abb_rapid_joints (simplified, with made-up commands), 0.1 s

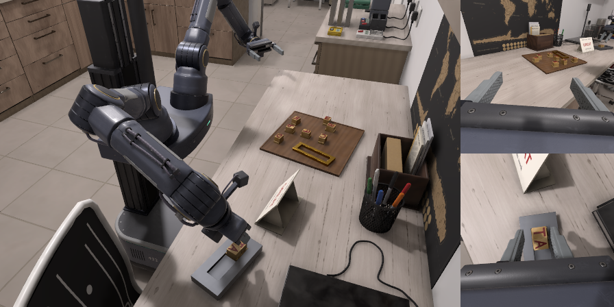R joints 66 46 49 60 -21 80 -96, 482 -511 830, 19 45 -87, 92 -39 0, 42. L joints 92 30 23 101 53 90 32, 326 445 888, 71 -70 -7, -70 -71 -5, 110. Torso joints 388. Base. Camera 643 -1006 1450, -27 75 -60, 95 32 -1
T_ROB_R: MoveAbsJ [66.5,45.6,49.3,59.7,-21.3,80.2,-95.7], v10, fine, tool0;
T_ROB_R: g_MoveTo 41.8;
T_ROB_L: MoveAbsJ [92.3,29.7,23.4,100.7,52.7,90.2,32.4], v10, fine, tool0;
T_ROB_L: g_MoveTo 110.0;
Set_torso [388.4];
Set_base [0.0,0.0,0.0];

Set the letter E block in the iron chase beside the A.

T_ROB_R: MoveAbsJ [66.3,38.2,50.0,68.3,-18.2,75.0,-86.2], v400, fine, tool0;
